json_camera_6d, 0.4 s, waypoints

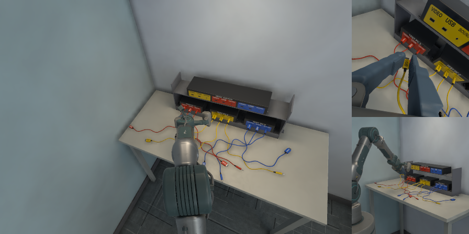R 71 -6 1031, 13 -22 97, 98 -11 -15, 14. Base. Camera 945, -13 -63 -77
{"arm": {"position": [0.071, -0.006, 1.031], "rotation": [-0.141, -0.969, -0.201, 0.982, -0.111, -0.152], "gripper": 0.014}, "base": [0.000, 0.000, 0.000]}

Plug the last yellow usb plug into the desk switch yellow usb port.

{"arm": {"position": [0.105, -0.066, 1.022], "rotation": [0.007, -0.888, -0.459, 0.909, 0.197, -0.368], "gripper": 0.000}, "base": [0.000, 0.000, 0.000]}
